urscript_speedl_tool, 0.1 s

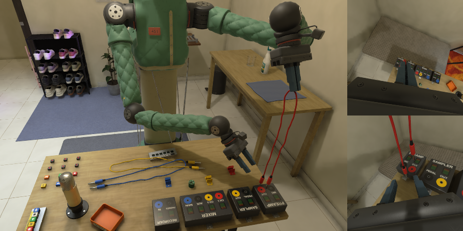R 321 710 681, 60 64 -48, -62 0 -79, 44. L 368 317 626, 18 85 -50, -94 0 -34, 3. Base. Camera 817, 0 56 83, 100 -1 0

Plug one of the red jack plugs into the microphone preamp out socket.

speedl(in_tool([0.000, 0.000, 0.000, 0.00, 0.00, 0.00]), a=5) # right
rq_move(153) # right
speedl(in_tool([0.000, 0.000, 0.000, 0.00, 0.00, 0.00]), a=5) # left
rq_move(254) # left
set_base([0.000, 0.000, 0.00])
